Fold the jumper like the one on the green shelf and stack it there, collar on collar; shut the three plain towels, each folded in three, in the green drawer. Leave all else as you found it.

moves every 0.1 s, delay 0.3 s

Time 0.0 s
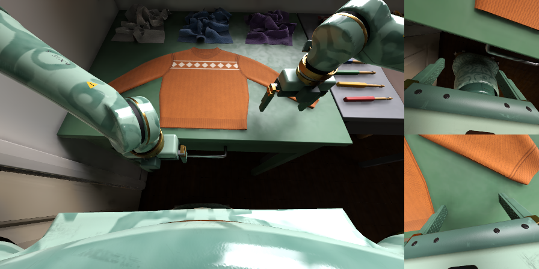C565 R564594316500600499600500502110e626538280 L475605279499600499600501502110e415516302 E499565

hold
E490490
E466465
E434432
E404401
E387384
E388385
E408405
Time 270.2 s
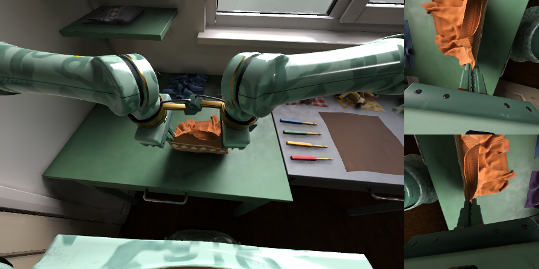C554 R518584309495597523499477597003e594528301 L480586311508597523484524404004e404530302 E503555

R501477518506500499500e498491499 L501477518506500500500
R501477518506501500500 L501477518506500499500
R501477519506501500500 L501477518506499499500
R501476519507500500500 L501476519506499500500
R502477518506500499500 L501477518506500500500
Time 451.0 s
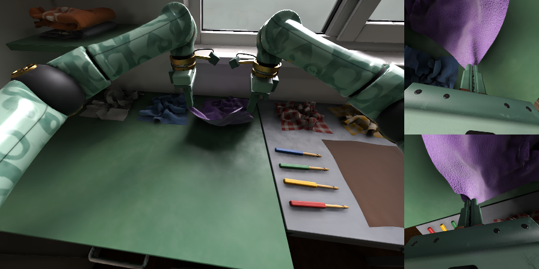C547 R544575349496600501517499599002e592536296 L491573354505600500491500400002e433534311 E505548

R499470486499498500500 L495472486
R498470486 L495471486
R498470487 L495471487
R499470486 L495470487
R499472486 L496470487
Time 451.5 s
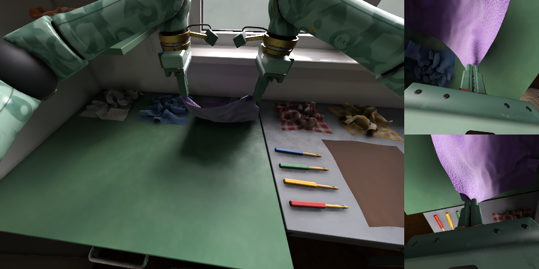C547 R543561343495600501509500600002e595528294 L489560348505600500491500400002e429526309 E505548

R499477488 L497475489
R499483492 L498482491
R499491496 L499491495
hold
R500499499
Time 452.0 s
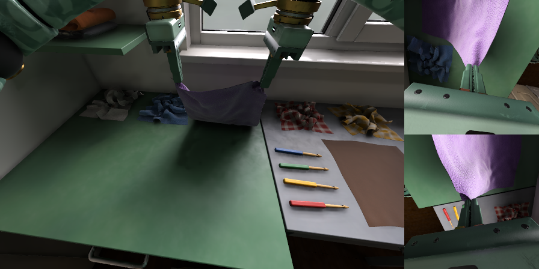C547 R543546337495600501509500600002e596515291 L487545342506600500491500400002e426513305 E505548

hold
hold
hold
hold
hold
hold
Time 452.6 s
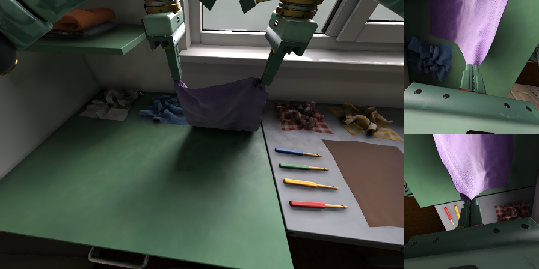C547 R542545336495600500509500600002e596514290 L487545342505600499491500400002e426513305 E505548

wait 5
B499500500
B491500500
B477499500
L499497496 B463498499
B453497500
B445497500
B442497499
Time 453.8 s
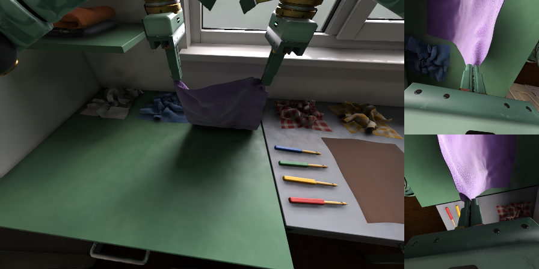C548 R542546336495600500509501600002e596514289 L487545341505600499491499400002e426513304 E505548

B445498499
B452498499
B462499499
B476499500
hold
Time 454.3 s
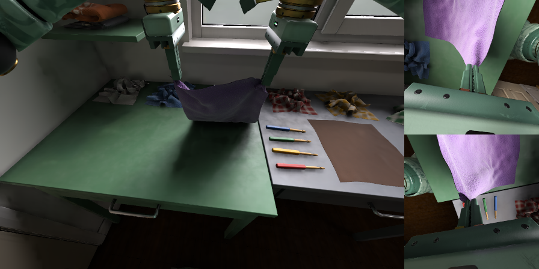C547 R542545337495600501509500600002e596515291 L486545342505600500491500400002e426513305 E505548

hold
hold
hold
hold
hold
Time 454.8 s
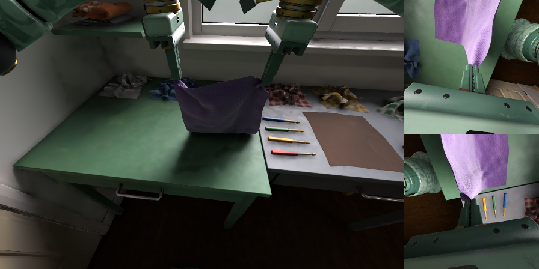C548 R542546336495600500509500600002e596515290 L486545342505600499491500400002e426513305 E505548

hold
hold
hold
hold
hold
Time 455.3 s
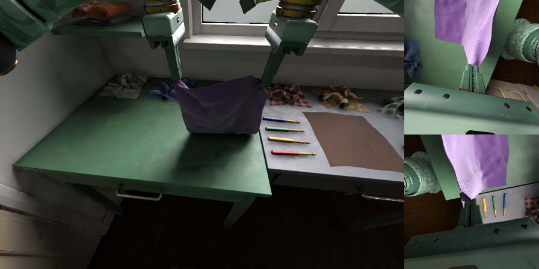C548 R542546336495600500509500600002e596514290 L486545342505600499491500400002e426513305 E505548

R501504496 L499503495
R501509492 L497506489
R502514487 L496510484
R503517484 L495513480
R503518483 L495515478
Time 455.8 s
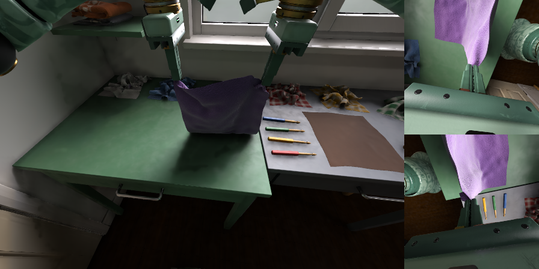C548 R543546336496600500509500600002e596515290 L486545341505600499491500400002e425513305 E505548

R502519482 L495515478
R501518482 L495515478500499500500
R501518482 L496515478
R500518481500499501500 L497516479
R500518482 L497517479499500501500
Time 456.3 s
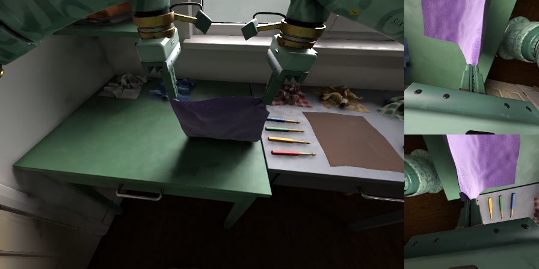C547 R544556328495600501509500600002e604521288 L484553331506600500491500400002e417517304 E505548

R500518482 L497517480
R499519481 L497517480
R499518481 L497518480
R499518481 L498518479
R499517481 L498517479
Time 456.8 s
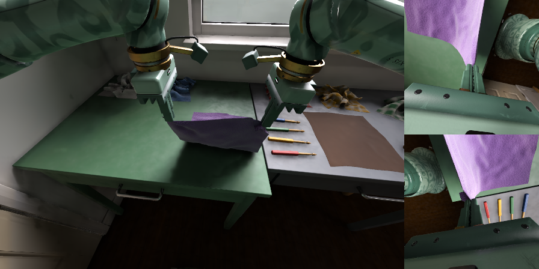C547 R544566318494600501508500600002e610527285 L482562320505600500491500400002e411521302 E505548

R499516480e505512497 L498516479
R499513479 L497515478
R499512478 L497514477e495509499
R498511476 L498512476e497509500
R498509475 L498510476
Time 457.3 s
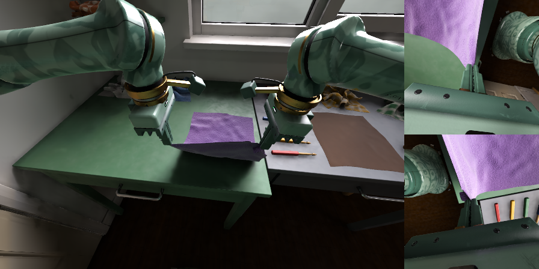C547 R543575308494600501509500600002e613533283 L481571308505600500491500400002e407526302 E505548

R498507479 L498507480
R499504485 L498505485
R499502492
L499500497
hold
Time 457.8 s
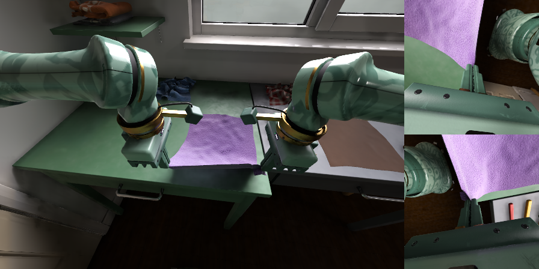C547 R542581296494600501509499600002e616535281 L480578297505600500491500400002e406529301 E505548

hold
hold
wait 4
B501499500
B505497500
B510495500
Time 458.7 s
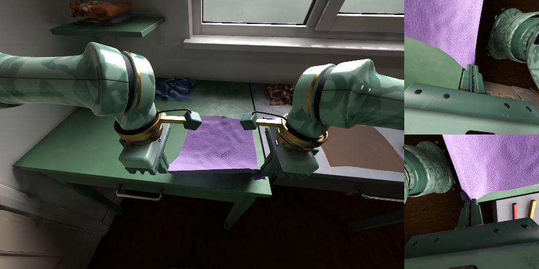C547 R542582294494600501508500600002e616536281 L480578295505600499491500400002e406529301 E505548

R500500501 B514493499
B516492499
B517492500
B515493500
B511495500
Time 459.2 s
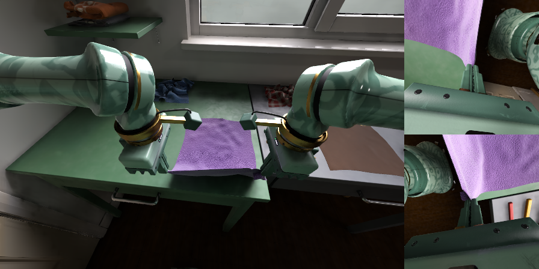C547 R542582294494600501508500600002e615535280 L480578295505600499491500400002e405529300 E505548

hold
hold
hold
hold
hold
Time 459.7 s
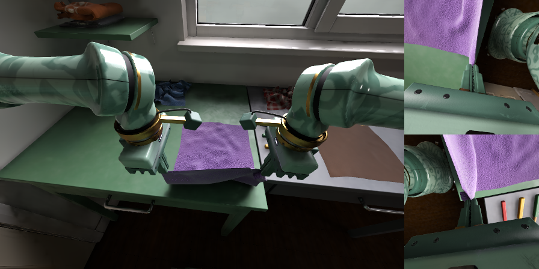C548 R542582294494600500508500600002e616535281 L480578295505600499491500400002e406529301 E505548

hold
R499503499499500500500 L500501503499500500500
R499508500498500500500 L500503508498500500500
R498513501496500500500 L500506513497500500500
R498515501496500500500 L501508516496500500500
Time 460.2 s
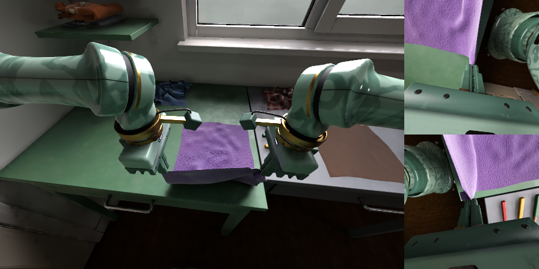C547 R542582294494600501508500600002e616536281 L480578295505600499491500400002e406529301 E505548

R499513502495499501500 L501508517495500501500
R500510503494499501500 L502508518494500501500
R501507505494500501500 L502507518494500500500
R501505508495500500500 L501507518495500500500
R500504510494499500500 L501507518495500500500
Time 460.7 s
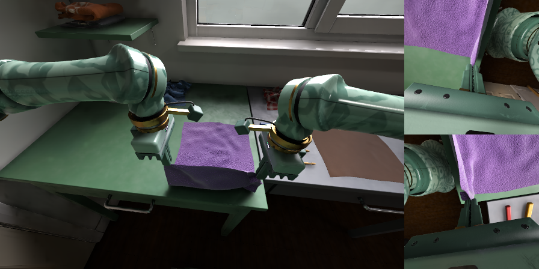C547 R541589295494600492508508599002e615540282 L480582303504600491491492401002e406533302 E505548

R501503510494499501500 L502507518494500501500
R501503512494500501500 L502507518494501501500
R501504512494500500500 L502507518494501500500
R501505511494500500500 L501508516494500500500
R501505511494500501500 L501510515494500501500
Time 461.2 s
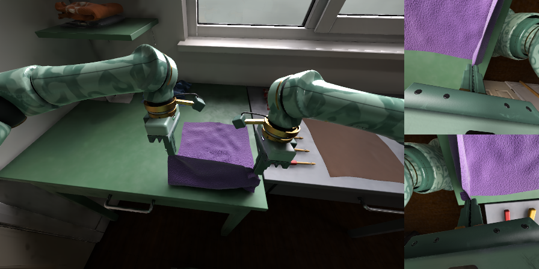C547 R542591300493598481507520598002e613543283 L481586313503598479491480402002e410537304 E505548

R501507511493500501500 L502511514494500501500
R501510511493499501500 L501512514494500501500
R501511511493499500500 L501514512493500500500
R501512510493500500500 L501515512493501500500
R501513510493500501500 L501516511493501501500
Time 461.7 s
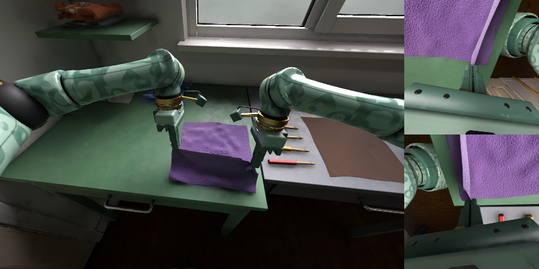C547 R542595307492595469506532595002e609545286 L482592322502595468491468406002e416541306 E505548

R501514509493499501500 L501517510493500501500
R501514509494500500500 L501517508494500501500
R501513508495500500500 L501517507495500501500
R501511505496500501500 L501514505496500500500
R501508502497500500500 L500510503497500500500
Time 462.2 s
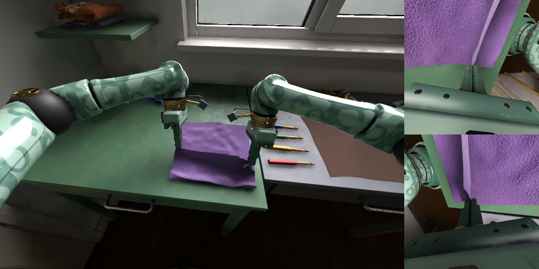C547 R542602312491589456505545589002e603549290 L482601328501589455490455411002e424546309 E505548

R500504501 L499506501
hold
hold
hold
R500499500 L500499500
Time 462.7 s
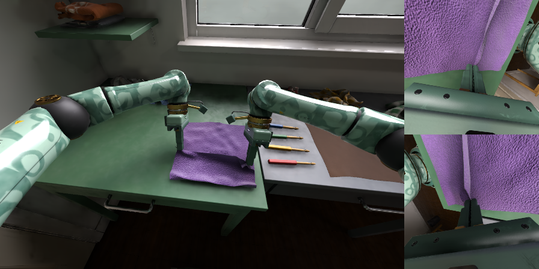C547 R543607315491587451505550587002e599552291 L482607330500587450490450414002e429550309 E505548

R500498502501500500500 L501498500501500500500
R500498504502500500500 L501498500502500500500
R500498505503500500512 L500498501503500500512
R500498505504500500500 L500497502504500499500
R501497505505500500512 L501497503505500499508
R501498504505500500500 L500498503505500500500
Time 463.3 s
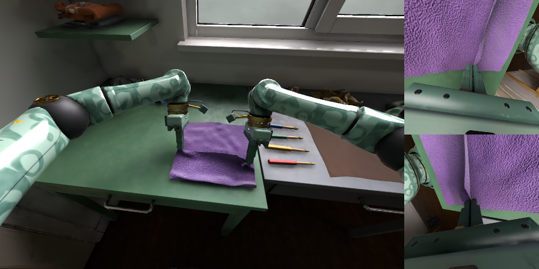C547 R543606316491588452505548588002e599552291 L483606330500588452490452413004e429550309 E505548

R500498503504500500500 L500498503504500500500
hold
R500499500501500499500 L500499500501500500500
hold
hold
